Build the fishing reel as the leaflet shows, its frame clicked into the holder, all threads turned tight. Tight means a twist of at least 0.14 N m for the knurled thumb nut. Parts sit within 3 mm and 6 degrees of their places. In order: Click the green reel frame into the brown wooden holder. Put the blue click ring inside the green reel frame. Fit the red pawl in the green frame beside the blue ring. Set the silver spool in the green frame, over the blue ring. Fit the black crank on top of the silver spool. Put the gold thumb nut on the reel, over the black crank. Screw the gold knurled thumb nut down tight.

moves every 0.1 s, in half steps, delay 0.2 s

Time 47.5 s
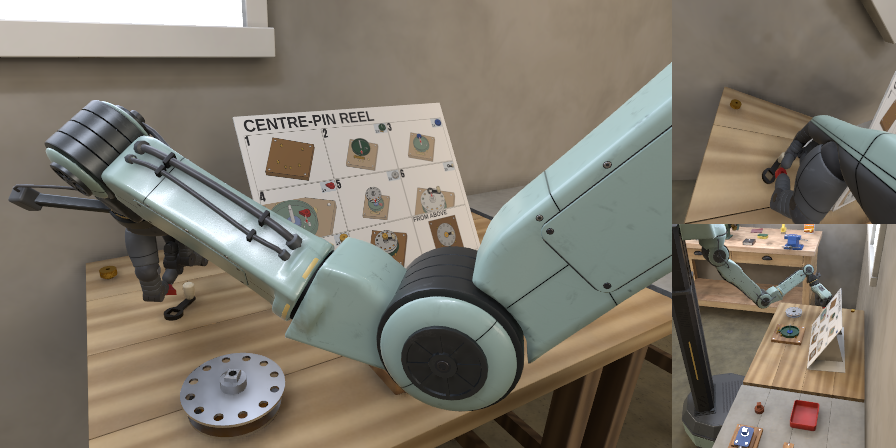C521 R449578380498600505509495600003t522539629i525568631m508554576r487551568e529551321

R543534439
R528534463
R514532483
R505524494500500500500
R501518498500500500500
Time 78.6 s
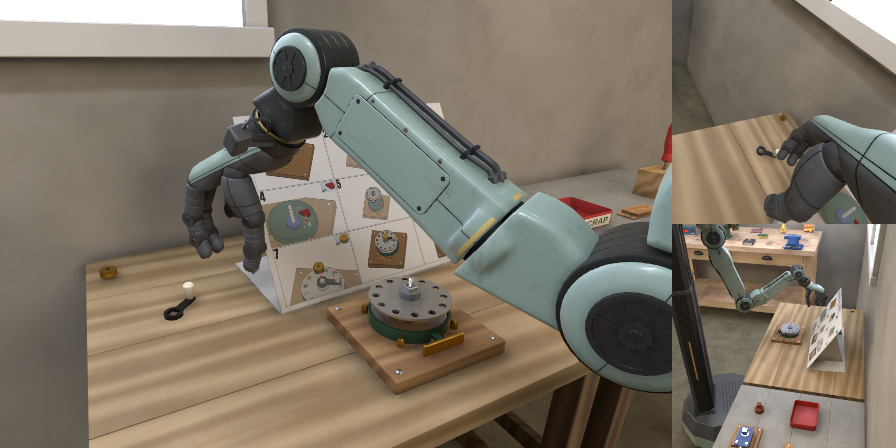C521 R466561384498600502419498558052t520519649i530589650m508591650r487549580e559541321

R440544557500502503500t500504500m500495500
R459548546t500504500
R480542527t500502499i500498499m500498499
R494528513t500508498i500496499m500497499r500500498
R502516507t500502500i501500500m501500500r500499500
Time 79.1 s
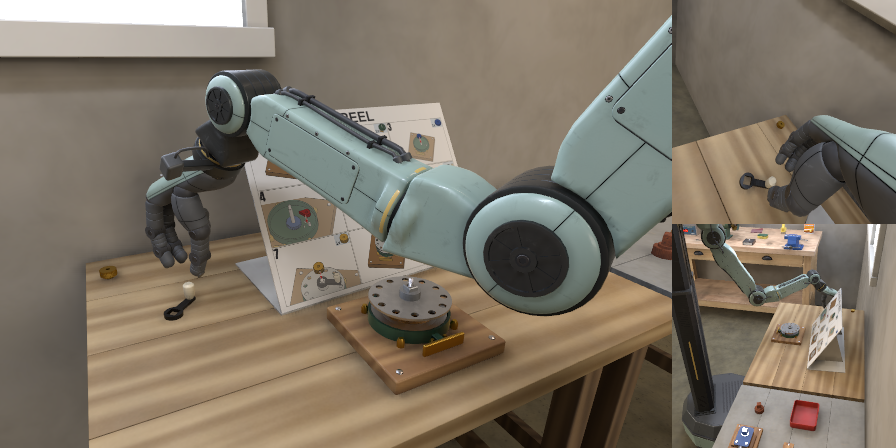C521 R448573398498600501420498560032t520530649i530580650m508581650r487549580e543533332

R503506503502502501500i500501500r500500501
Rm500501501r500500501
Ri500501500
hold
hold
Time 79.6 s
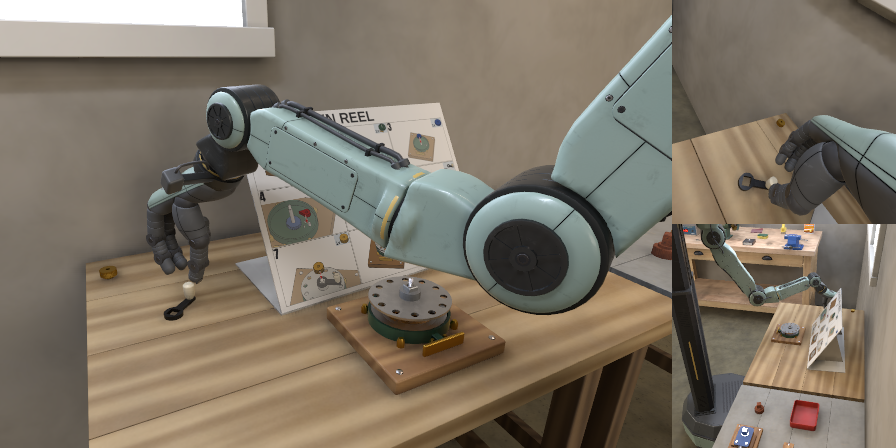C521 R448575399497600502420497560030t520532649i531580650m508581650r487548580e544533332

hold
R502520501
R504538501
R503540500
R500532500
R500518500
hold
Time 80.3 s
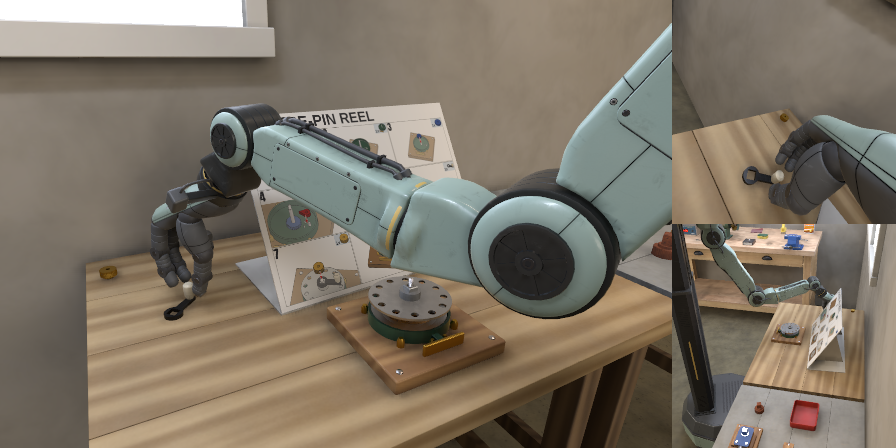C521 R448582399498600502420497560030t520532649i531581650m508581650r487548580e545534331

hold
Rt500502500i500499500m500497500
Rt500506500i500496500m500494500
Rm500494499
Rt500505500i500496500m500494499
Rt500505500i500496500m500495500
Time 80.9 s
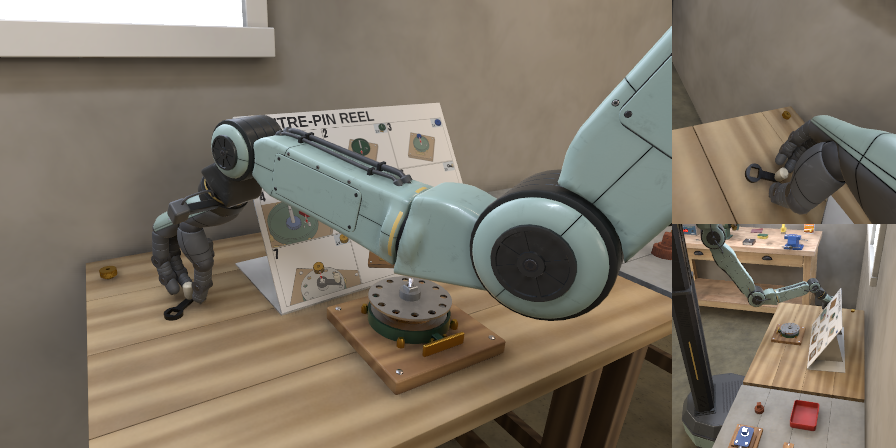C521 R448583399497600502420497560025t520534649i531579650m508578650r487548580e545534331

Rt500505500i500496500m500495500
Rt500505500i500495500m500495500
Rt500505500i500495500m500495500
Rt499500500i500495500m500500499
Ri500495500m500501499
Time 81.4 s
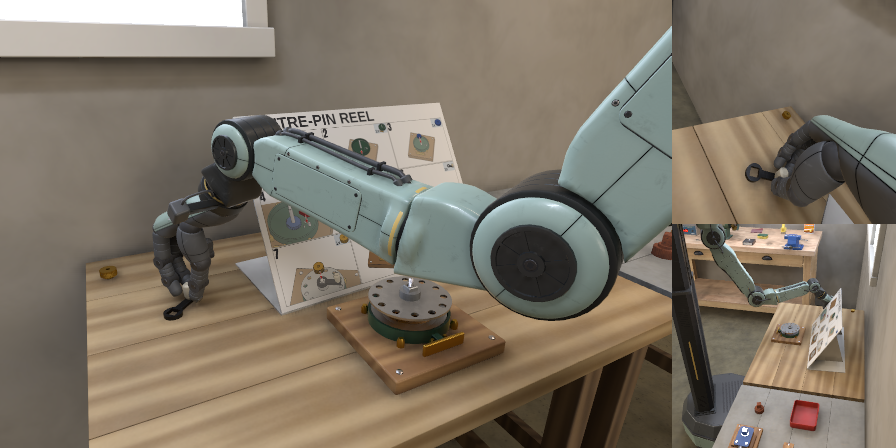C521 R448583399497600502420497560010t520541649i531572650m508570650r487548580e545534331

Rt500503499i500499500m500498499
Rt501508498m500495499r500500499
Rt501510497i499499499r500500496
hold
R500498500t500508498i499497499r500500496
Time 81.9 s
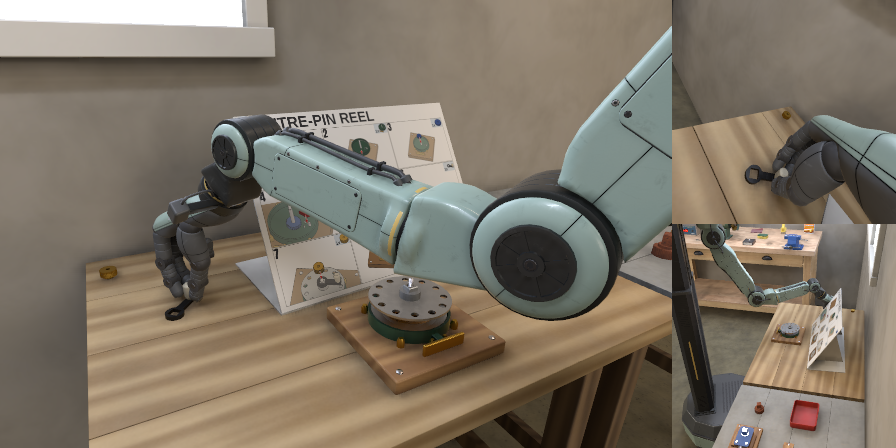C521 R448583399497600502420497560008t520542649i531569650m508569650r487548579e545534331

R500494500m499495498r500500497
R500488500r500500497
R500482500r500501497
R500478500i499496499m500495498r500501497
R500474500t500508498r500501497
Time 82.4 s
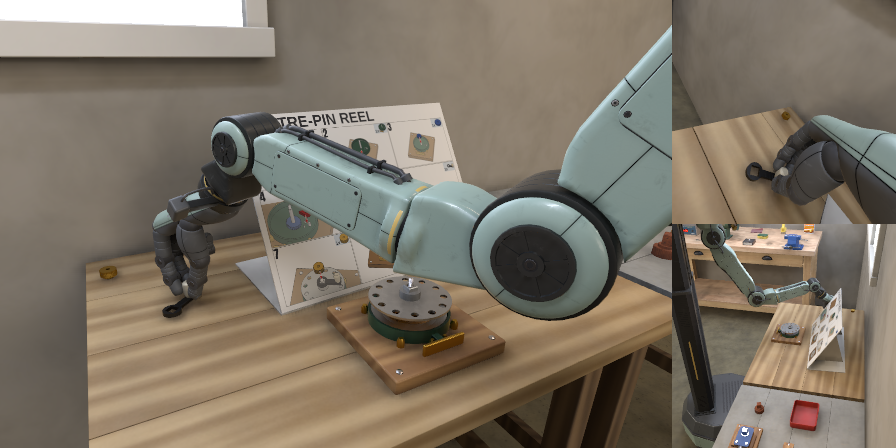C521 R449581399497600502420497560007t520543649i531569650m508569650r487549573e545534331

R500470500r500501497
R500476500t500509497r500501498
R500486500i500496498r500501498
R500492500r500501499
hold
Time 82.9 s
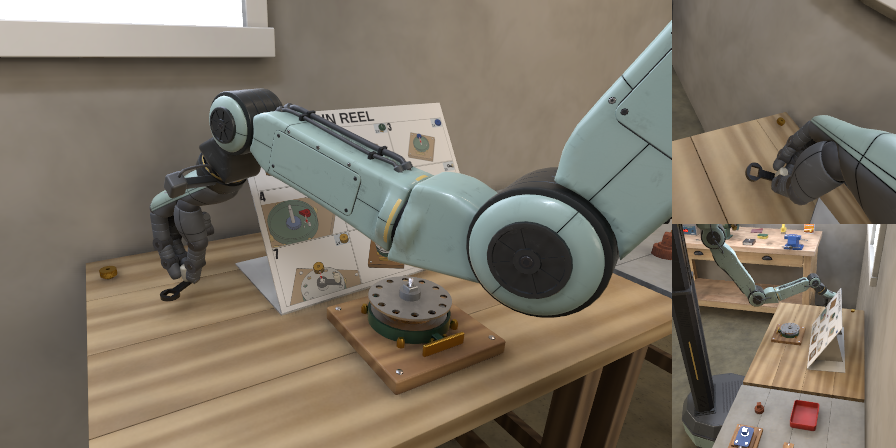C521 R449575399497600502420496560007t520543649i530569650m508569650r487550569e545533332

hold
R505478491t500510498
R515456479500504500500i499496499m500494498
R536448457500510500500t500510497
R557450438500516500500
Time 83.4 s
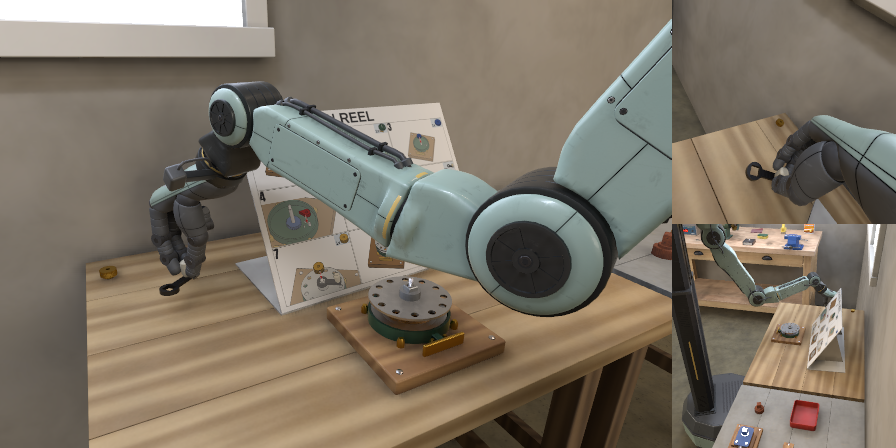C521 R449572398497600502420497560006t520543649i531568650m508569650r487551568e545534332

R573458428500522500500
R584466430501526498500
R594474437500526497500
R599482447500526497500
R605488458500526497500
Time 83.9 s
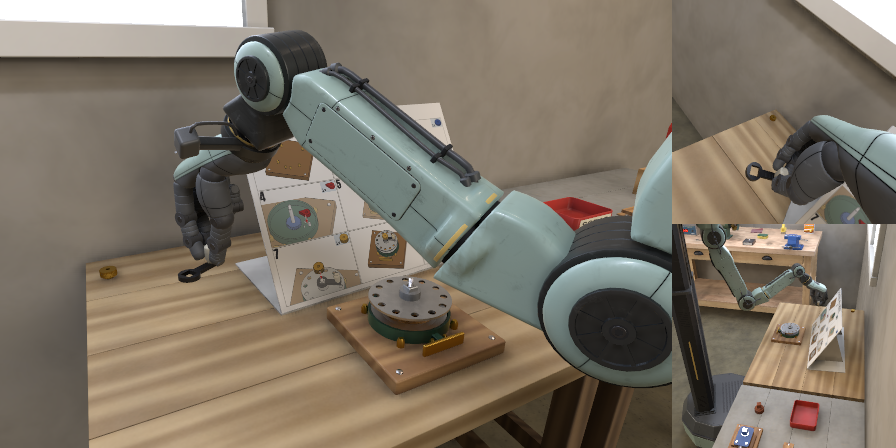C521 R468559380497600504434495575006t520543649i531568650m508569651r487551568e560542316

R611490467500526497500
R615494481500526497500
R616498495500526497500
R614502509501526498500
R614506519501526498500
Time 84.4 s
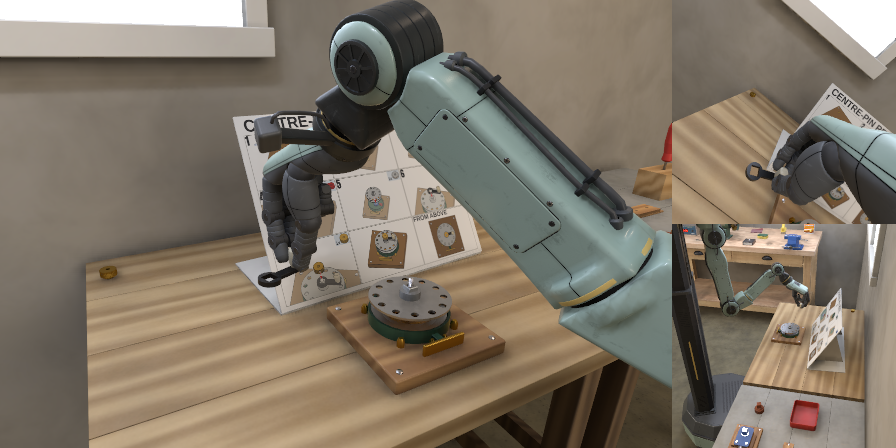C521 R495555371498600505452494587006t520543649i531568650m508569651r487551568e577545306

R612508531500526497500
R606512541500526497500
R591516544503520497500
R572518542503514497500
R547518531
